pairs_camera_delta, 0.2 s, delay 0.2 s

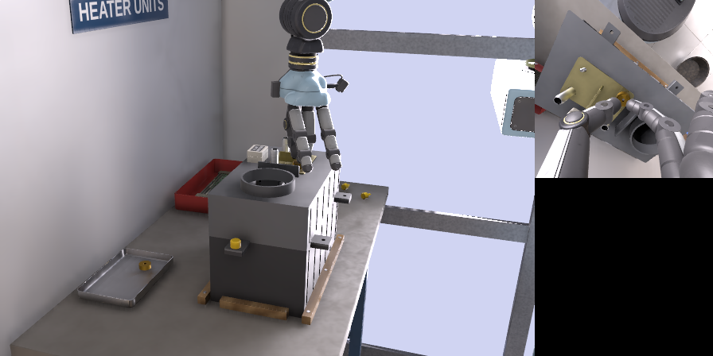R 68 -57 1193, -2 93 36, 30 35 -89, 8, tips 0 -17 176, 30 123 159, 0 14 178, -30 125 157. Base. Camera 651, 2 -94 -35

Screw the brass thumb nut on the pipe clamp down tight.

position x=+0 y=+9 z=+3 rotation rx=+0.1 ry=-5.0 rz=-2.0 grip=+1 thumb thumb_x=+0 thumb_y=+0 thumb_z=+0 index index_x=+0 index_y=+3 index_z=-3 middle middle_x=+0 middle_y=+1 middle_z=+0 ring ring_x=+0 ring_y=+0 ring_z=+0 | base forward=+0 left=+0 turn_left=+0.0
